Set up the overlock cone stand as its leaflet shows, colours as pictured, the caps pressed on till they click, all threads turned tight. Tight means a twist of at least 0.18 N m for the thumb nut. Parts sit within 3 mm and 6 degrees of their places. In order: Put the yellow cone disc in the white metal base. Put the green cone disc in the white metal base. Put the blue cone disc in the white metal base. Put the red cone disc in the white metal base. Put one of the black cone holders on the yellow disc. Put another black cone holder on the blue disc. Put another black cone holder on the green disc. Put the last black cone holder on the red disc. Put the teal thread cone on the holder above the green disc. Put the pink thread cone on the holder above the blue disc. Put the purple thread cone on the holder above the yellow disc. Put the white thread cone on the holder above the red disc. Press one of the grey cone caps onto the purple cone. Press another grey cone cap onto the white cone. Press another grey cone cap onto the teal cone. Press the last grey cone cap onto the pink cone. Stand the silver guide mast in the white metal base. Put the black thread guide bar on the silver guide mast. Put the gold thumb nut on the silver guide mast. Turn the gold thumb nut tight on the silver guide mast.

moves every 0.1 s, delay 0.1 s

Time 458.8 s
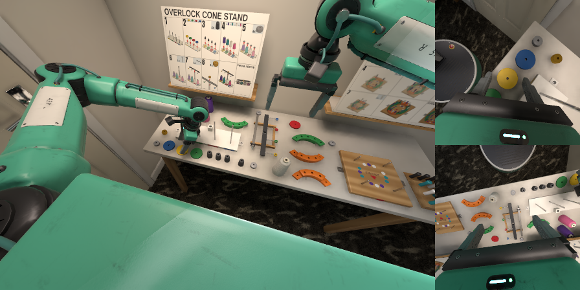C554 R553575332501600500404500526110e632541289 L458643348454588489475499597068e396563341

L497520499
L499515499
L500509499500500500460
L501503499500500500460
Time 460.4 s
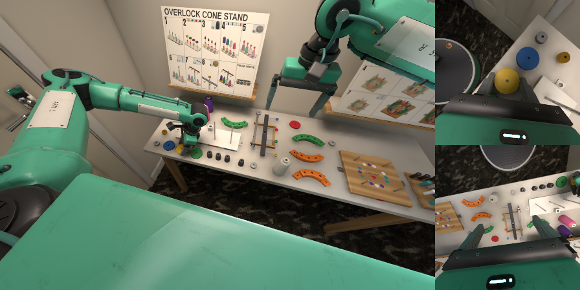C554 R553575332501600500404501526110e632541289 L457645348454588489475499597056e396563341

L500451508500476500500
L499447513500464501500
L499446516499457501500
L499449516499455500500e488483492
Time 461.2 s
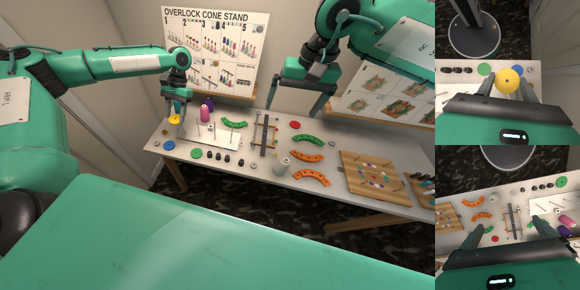C554 R553575332501600500404501526110e632541289 L457607361486588455404499528056e387551336

L506511525500485500500e512505508
L505514518501494500500
L503511508
L501505502501500500500
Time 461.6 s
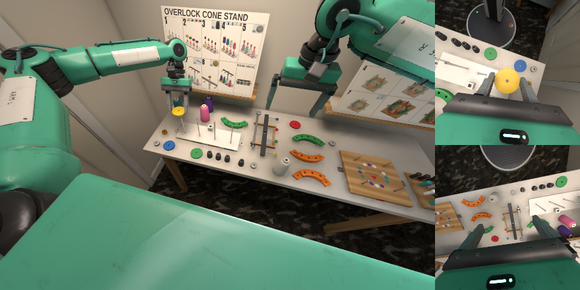C555 R553575332501600500404501526110e632540288 L459611371495588453400499509056e390553338

hold
L501500499
hold
hold
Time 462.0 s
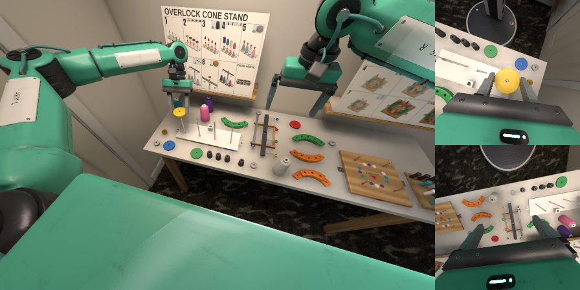C554 R553575332501600500404501526110e632541289 L459612371495588453400499509056e391553338

hold
L500499499
L499501499
L498503499
L499505499
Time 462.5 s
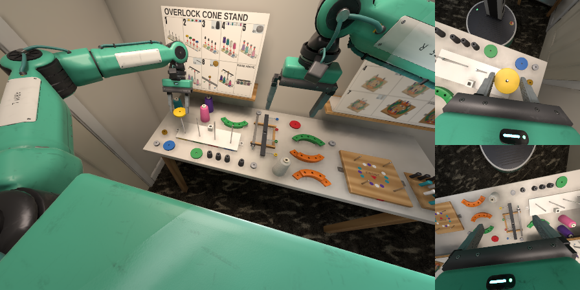C554 R553575332501600500404501526110e632541289 L459612371495588453400499510056e390553338

L500505499
L500505499
L500505499
L500505499
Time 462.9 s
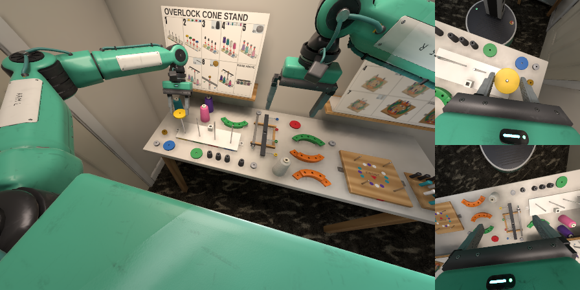C554 R553575332501600500404501526110e632541289 L459615372495588453400499510056e390554338

L500505499
L500503499
hold
hold
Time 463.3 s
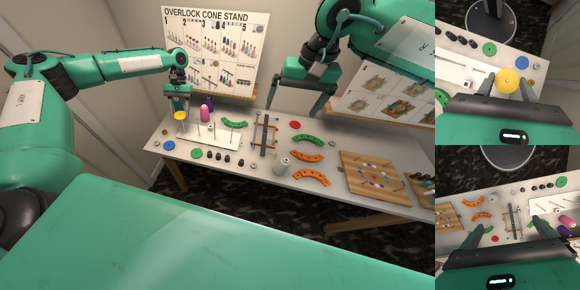C554 R553575332501600500404501526110e632541288 L458617372495588453400499510056e390555338

L501500499
L501507499
L501515499
R500499499500500501500 L500525499
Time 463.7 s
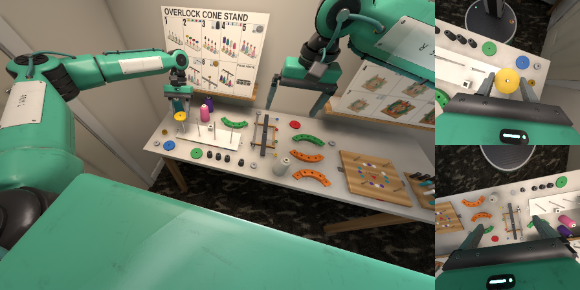C554 R553575332501600500404501526110e632541289 L459620372495588453400499510056e391557338

L500531499
L501535499e507513504
R500500499500501500500 L501536498e506513503
R493503499499505500500 L500535499e508514504
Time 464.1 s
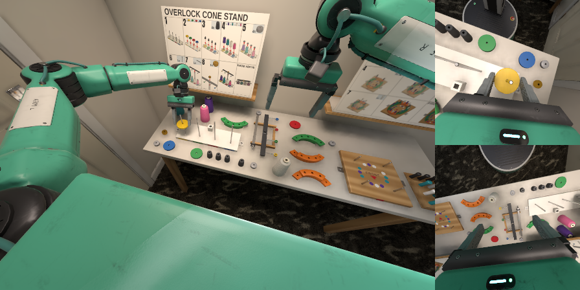C554 R552575332500600500404500527110e632541288 L459634372494588453400499510056e393562339

R485507500497511501500 L500531499
R474512502494519502500 L501523499
R464519503492526504500 L500517498
R454523505492534506500 L500509499
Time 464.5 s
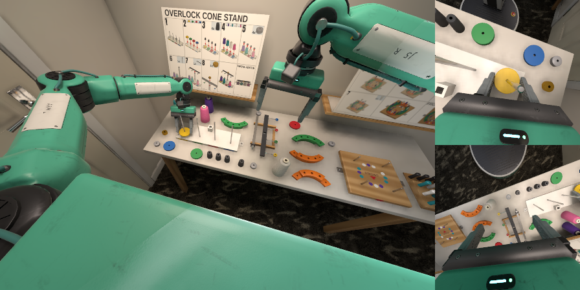C554 R542581333496600493414500550110e626543295 L458646372495588453400499510056e394568340

R448526505491539508500 L500504499500499500513
R445527505492541510500
R444528506493541511460e480520516 L501498499
R446530506495539512460e482518513 L501488498501500500500
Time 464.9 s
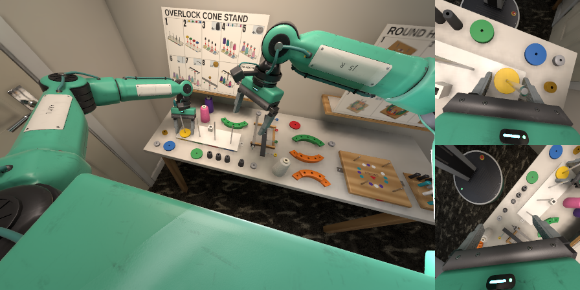C554 R520592336478597489455500589100e616550303 L459647372495588453400499509069e394568340

R447532506497537512469e483521512 L500476496503499500500
R450534505499533511500e484523511 L499465492507497500500
R453536505500528510500 L497462486511494500500
R457540506501523508500 L492467478515490500500e464480476
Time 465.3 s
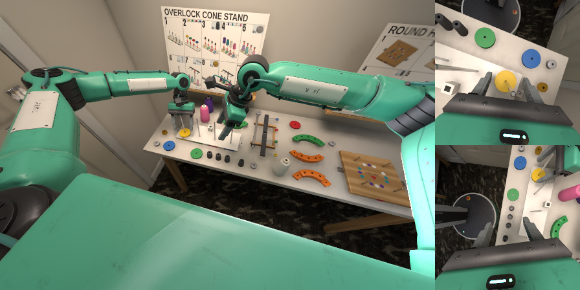C554 R498607339461592500502501600069e608557308 L458634368497592461400499505069e387562336

R461542506501519506500 L487474472515485500500
R465544505502515505500 L480486471506480500500
R469546506502511504500 L474498474495477499500
R474544506501506503500 L472512480486478497500
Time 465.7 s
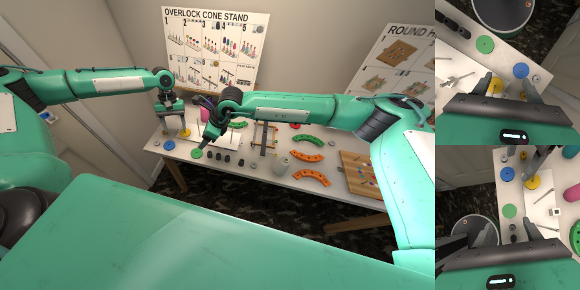C554 R483625342456589511524500597069e597568313 L450628358506595471402500478069e371558323

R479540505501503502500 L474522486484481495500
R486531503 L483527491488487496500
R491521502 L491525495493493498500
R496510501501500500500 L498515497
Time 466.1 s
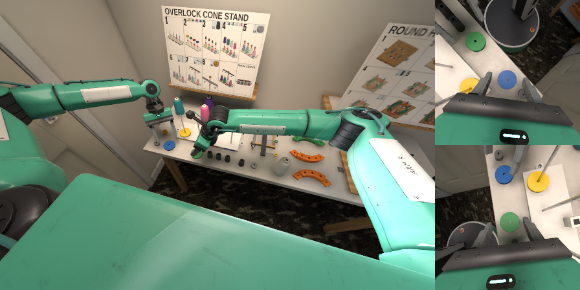C554 R477639343455588512527500596069e591577314 L442639354518588457409499459069e366563317

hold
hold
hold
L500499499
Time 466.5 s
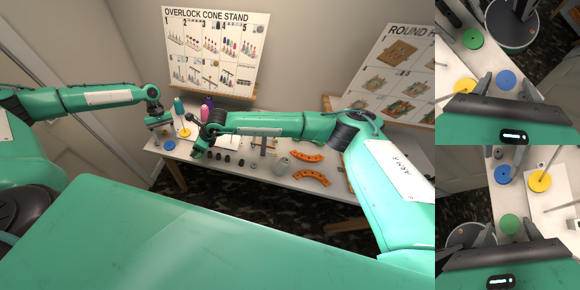C554 R476640344455588513527500596069e590578314 L442640354519588457409499459069e366564317

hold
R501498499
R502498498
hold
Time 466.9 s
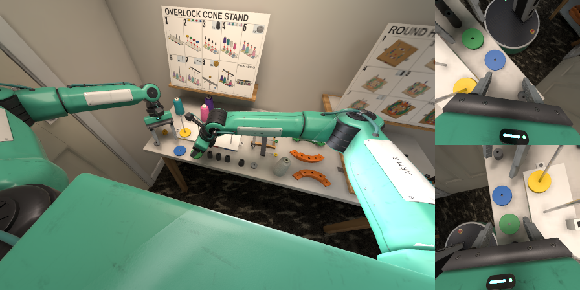C554 R476640343455588513527500596069e590577314 L442640354519588457409499459069e366564317

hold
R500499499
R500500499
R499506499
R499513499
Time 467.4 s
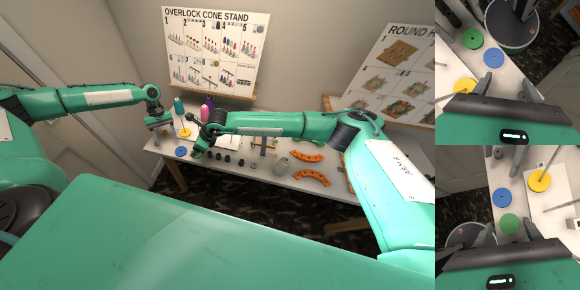C554 R476641343455588513527500596069e590578314 L442640354519588457409499459069e366564317

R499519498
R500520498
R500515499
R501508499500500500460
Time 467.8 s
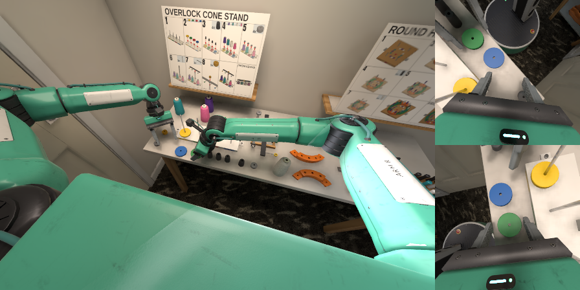C554 R476648343455588513527500596069e589583313 L442640354519588457409499459069e366564317

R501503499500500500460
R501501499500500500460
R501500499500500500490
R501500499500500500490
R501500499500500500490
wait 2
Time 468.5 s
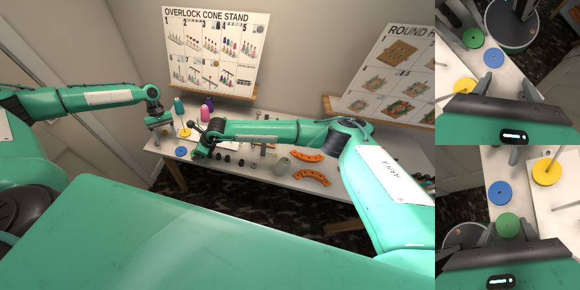C554 R476649343455588512526500596057e589583313 L442640354519588457409499459069e366564317

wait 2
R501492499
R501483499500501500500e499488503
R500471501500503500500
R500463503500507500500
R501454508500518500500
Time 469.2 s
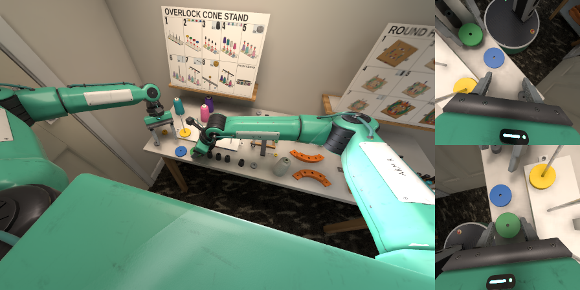C554 R476641344455588514529500596057e589577314 L442640354519588457409499459069e366564317

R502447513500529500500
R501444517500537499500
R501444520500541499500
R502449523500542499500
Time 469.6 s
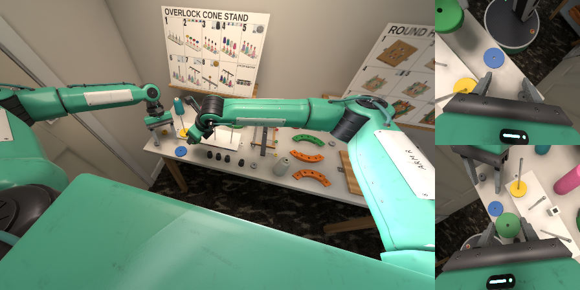C554 R476620350466589531567500574057e585563317 L442640354519588457409499459069e366564317

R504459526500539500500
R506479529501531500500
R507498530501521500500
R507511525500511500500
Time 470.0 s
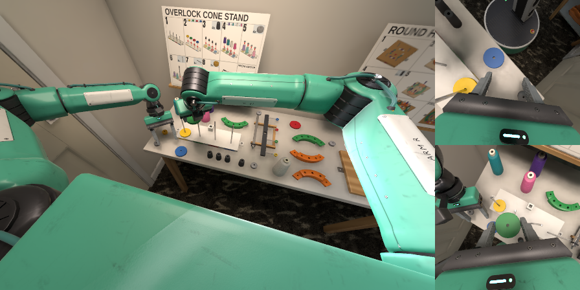C554 R478607362485588544595500532057e576556318 L442640354519588457409499459069e367564317

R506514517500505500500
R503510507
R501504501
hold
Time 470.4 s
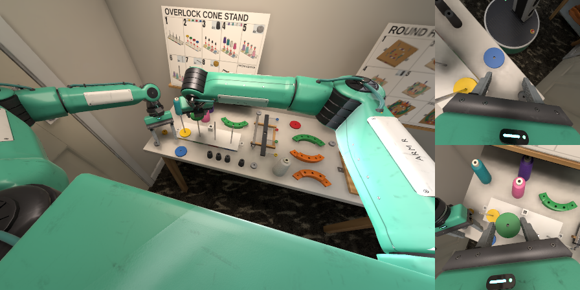C554 R479611368488589545597500525057e575559318 L442640354519588457409499459069e366564317

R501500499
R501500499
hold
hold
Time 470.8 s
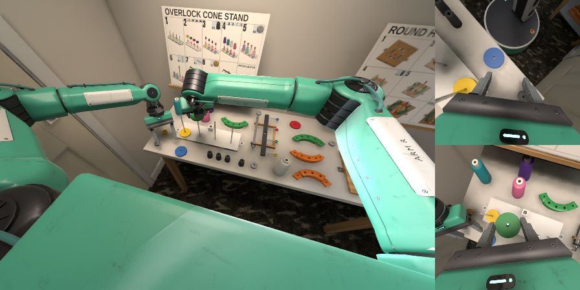C554 R479612368488589545597500525057e575559318 L442640354519588457409499459069e366564317

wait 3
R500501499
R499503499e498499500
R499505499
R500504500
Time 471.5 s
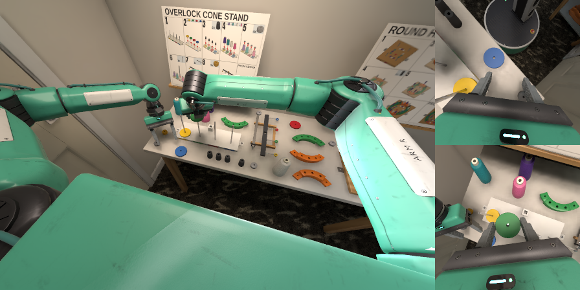C554 R479613368488589545597500525057e575559318 L442640354519588457409499459069e366564317

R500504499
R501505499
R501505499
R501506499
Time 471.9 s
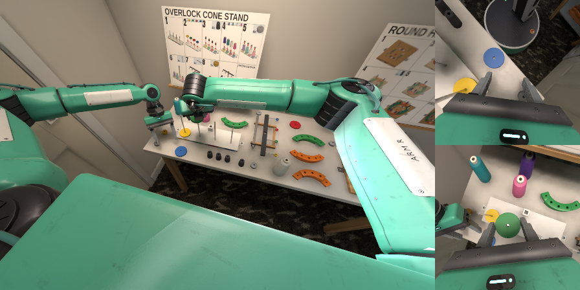C554 R479616368488588545597500526057e575560319 L442640354519588457409499459069e366564317

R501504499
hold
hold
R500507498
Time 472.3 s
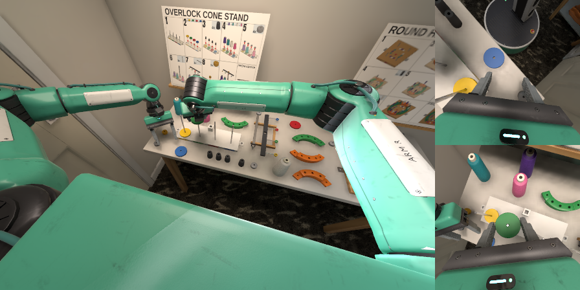C554 R479617368488589545597500526057e575561318 L442640354519588457409499459069e366564317

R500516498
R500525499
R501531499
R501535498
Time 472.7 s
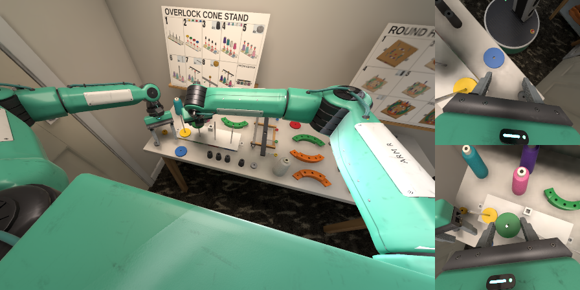C554 R479627369488589545597500525057e574566318 L442640354519588457409499459069e366564317

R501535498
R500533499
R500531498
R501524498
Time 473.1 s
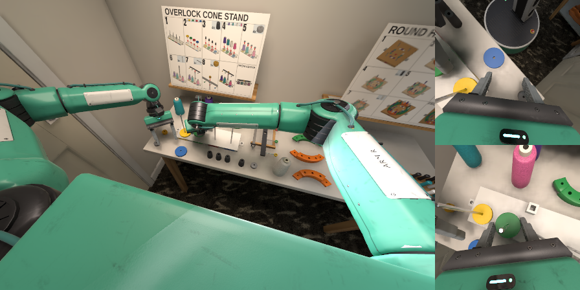C554 R479642368489589545597500525057e573575318 L442640354519588457409499459069e366564317

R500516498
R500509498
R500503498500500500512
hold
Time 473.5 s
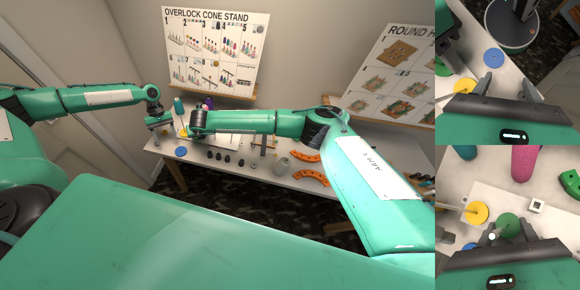C554 R479646369488588546597500525062e572578317 L442640354519588457409499459069e366564317

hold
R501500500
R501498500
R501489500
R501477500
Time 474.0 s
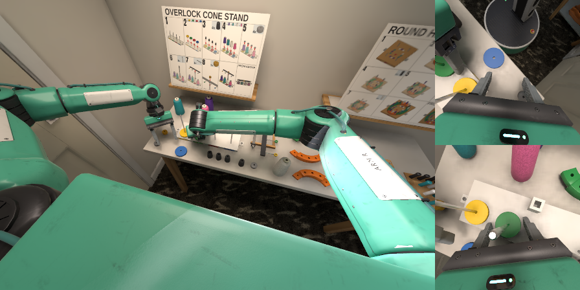C554 R479646368489589545597499525069e572577317 L442640354519588457409499459069e367564317

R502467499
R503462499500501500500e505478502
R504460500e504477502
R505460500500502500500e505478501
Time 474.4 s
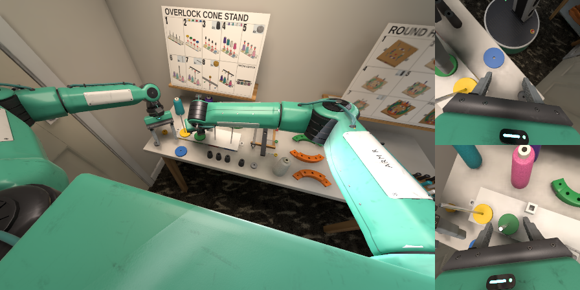C554 R479633368489588545597500525069e574569318 L442640354519588457409499459069e366564317

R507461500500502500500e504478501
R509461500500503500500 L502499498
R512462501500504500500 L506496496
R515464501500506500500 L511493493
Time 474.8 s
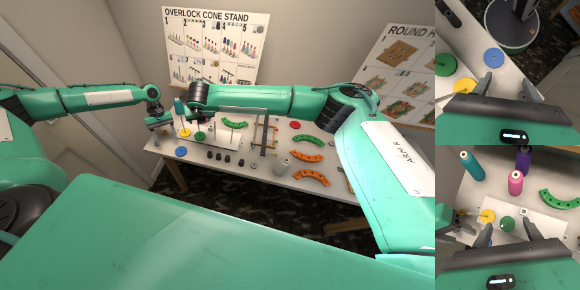C554 R482617369490588546598500521069e578559318 L443640353519588457409499459069e367564317

R521467503500508500500 L518490489e505496506
R526472503501510500500 L523488486e507495508
R533482504501512500500 L527491484e509497510
R536492504500513500500 L528497484
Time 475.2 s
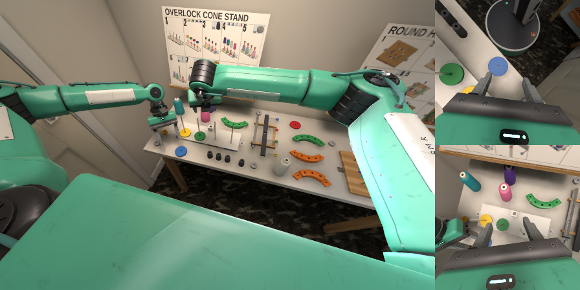C554 R492604370496588547600500509069e584553317 L450637349518588457409499459069e369562320

R538502505500514500500 L520507488
R537509505500514500500 L510513494
R535514505500513499500 L502510497
R535516505501513499500
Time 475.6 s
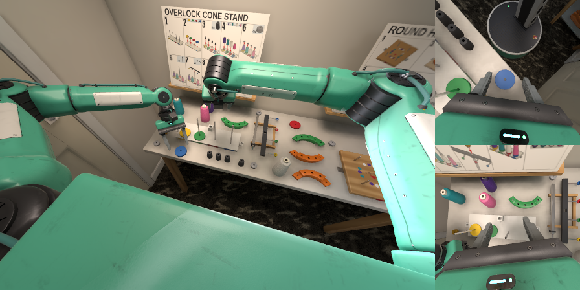C554 R507606373505588547599500489069e592554315 L457640345518588457409499459069e371564322

R536516504501514500500
R536515504500514500500 L501499499
R536516504500514500500
R535516504500514499500
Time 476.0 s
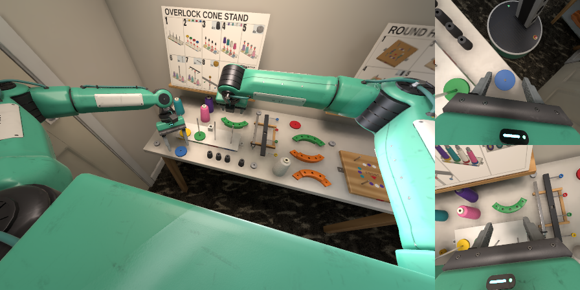C554 R521613375514588546595500470069e599558312 L457640345519588457409499459069e371564322

R536514504500514499500
R536512504500515500500
R538511504500518500500
R538508505500519500500
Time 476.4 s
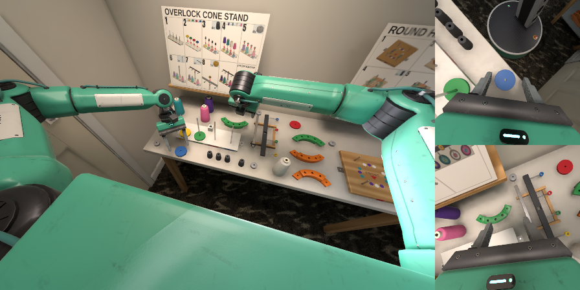C554 R536619377524588542587500450069e605562310 L457640345519588457409499459069e371564322

R538506505500519500500e508503496
R538506505500520500500e508501496
R539506505500520500500
R538507505499520500500
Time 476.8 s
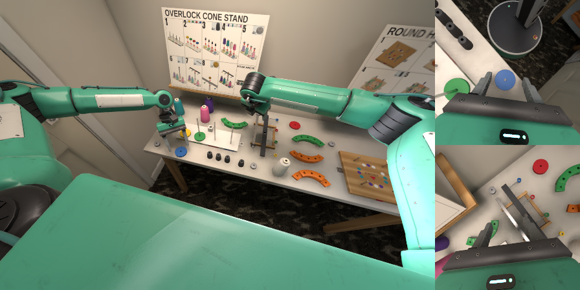C554 R552622380535588533569500427069e609563308 L457640345519588457409499459069e371564322

R538504506500520500500
R538506505500519500500
R539506505500519500500
R538507504500519500500
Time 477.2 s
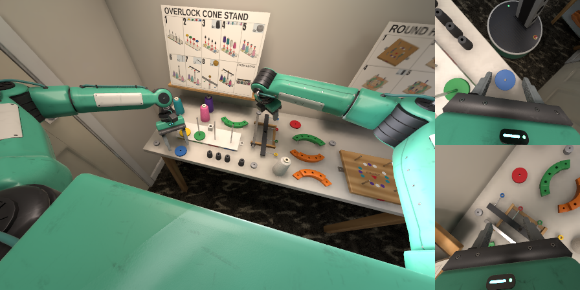C554 R568624383542588521546500411069e611564306 L457640345519588457409499459069e371564322

R538506505500520500500
R538506505500520500500
R539507505500519500500
R538509505500519500500
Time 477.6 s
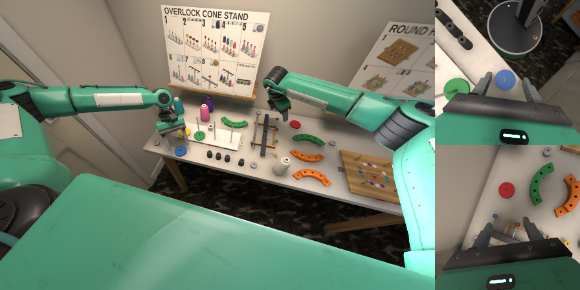C554 R584627385546588508518500402069e613567305 L457640345519588457409499459069e371564322

R538509505500519500500
R537510505501519500500
R536512504501518499500
R535514504500517499500
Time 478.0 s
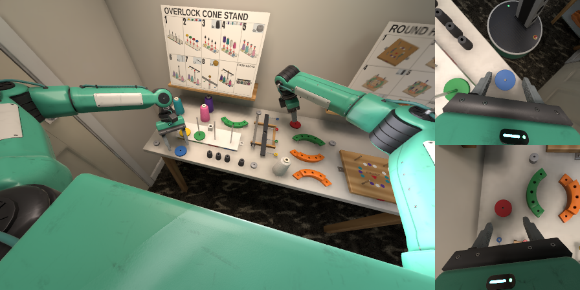C554 R599632388546589495491500400069e611570306 L457640345519588457409499459069e371564322

R527515503500513500500
R518515502501509500500
R509511500
hold
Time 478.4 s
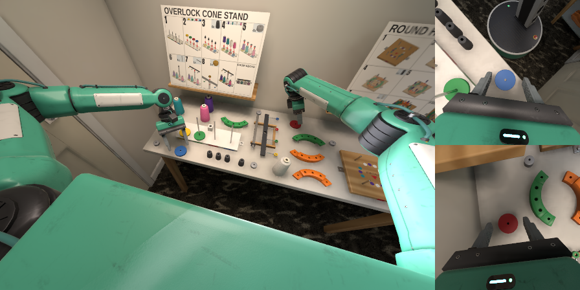C554 R609638389545588487473500404069e608574307 L457640345519588457409499459069e370564322

R500499499500500500500
hold
hold
hold
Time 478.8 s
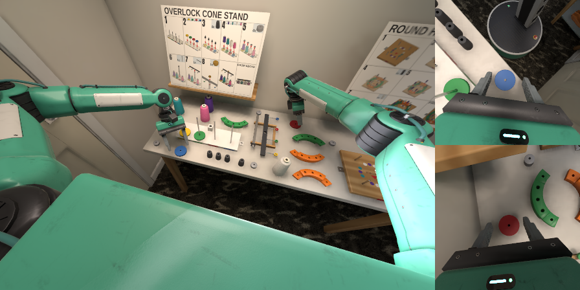C554 R609639390545588487473500404069e608574307 L457640345519588457409499459069e370564322

hold
R500499498
hold
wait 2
L501506499
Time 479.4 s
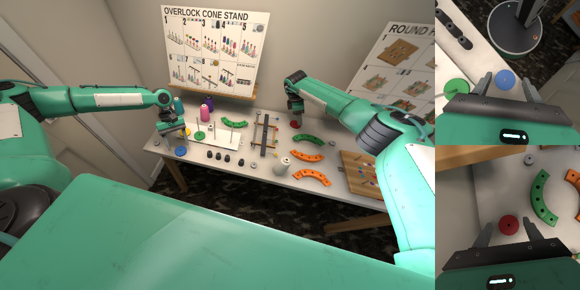C554 R609639389545588487473500404069e608574307 L457640345519588457409499459069e371564322

L502514499e505502505
L501519498
L501519499
L500515498
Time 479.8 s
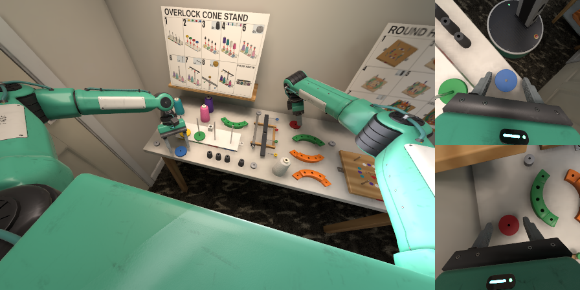C554 R609640389545588487473500404069e608575307 L457647345519588457409499459069e372567324

L500509499500500500460
L500503499500500500460
L501500499500500500460
L501499499500500500490
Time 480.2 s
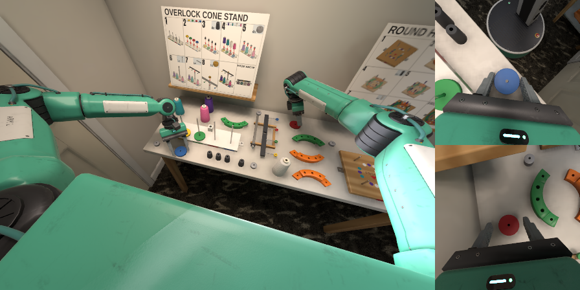C554 R609640389545588487473500404069e608574307 L457650345519588457409499459057e373568324

L501499499500500500490
L500499499500500500490
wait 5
L501491499
L502480499
